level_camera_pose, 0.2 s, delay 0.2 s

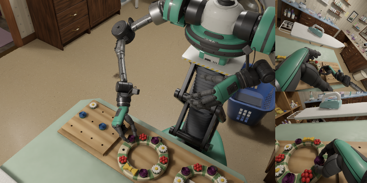R -22 962 728, 49 73 -47, -70 0 -72, 17, tips 16 24 124, 16 68 126, 6 45 63, -11 43 56, -22 42 50. L 212 647 707, -74 44 51, 51 -12 85, 96, tips 15 12 123, 21 -106 124, 4 -106 125, -13 -107 122, -28 -104 102. Camera 1021, 1 69 73, 100 -1 0
R494740432549573453430500428017t500500500i500500500m500500500r500500500l500500500 L553662427426544551551488585096t500500500i500500500m500500500r500500500l500500500

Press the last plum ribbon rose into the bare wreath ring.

R494741432549573453430500428002t502518496i502482495
